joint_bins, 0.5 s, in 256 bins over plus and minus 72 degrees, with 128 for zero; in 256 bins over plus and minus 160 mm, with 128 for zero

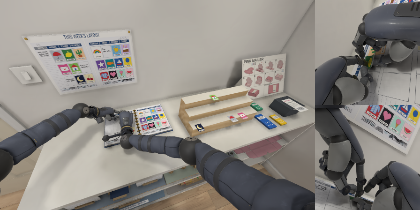R joints 53 -6 -90 50 139 58 -58, 687 121 33, 75 19 -63, 65 -8 75, 7, tips 17 33 123, 15 66 125, 7 44 68, -10 40 61, -22 40 55. L joints 65 36 -81 64 92 -37 -26, 674 185 12, 6 -6 -100, -73 68 -9, 0, tips 33 -78 94, 29 -113 120, 6 -41 64, -10 -37 59, -22 -38 54. Torso joints 667. Base. Head -9 42. Camera 130 -14 606, 73 -11 -67, -15 -99 0

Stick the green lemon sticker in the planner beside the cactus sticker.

128 130 129 134 129 130 125 47 127 126 128 128 126 129 128 128 131 128 128 130 128 128 130 128 128 128 128 128 128 128 0 128 128 128 128 132 128 128 128 128 128 128 128 128 128 128 128 128 128 128 128 128
